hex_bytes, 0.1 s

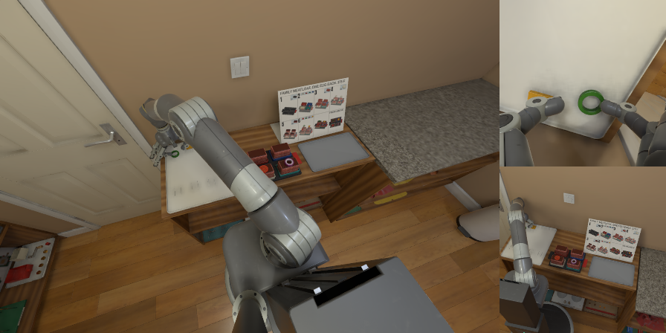R -408 759 595, 0 100 0, -82 0 -58, 53, tips 0 -39 162, 30 125 157, 0 37 164, -30 125 157. Base. Camera 789, 0 84 55, 100 0 0

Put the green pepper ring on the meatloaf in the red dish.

7EC8237FF7FC7FF73AA6E800800800800800800800800800800800800800800800
